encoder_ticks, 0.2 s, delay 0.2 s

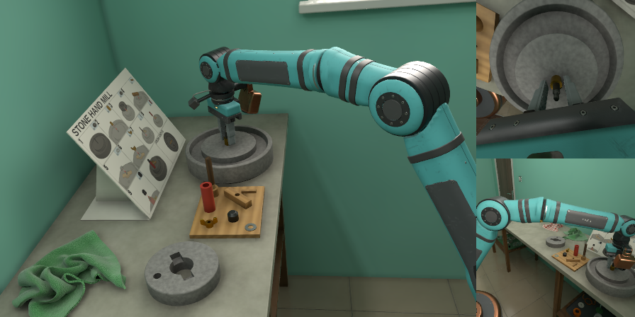R joints 23 28 70 0 82 102, 865 -340 81, 0 0 -100, 82 -57 0, 32. Camera 305 755 736, 38 -77 -51, -92 -38 -10
2309,2368,2844,2050,2978,3206,32

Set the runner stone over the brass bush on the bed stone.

2308,2366,2806,2050,3019,3207,32
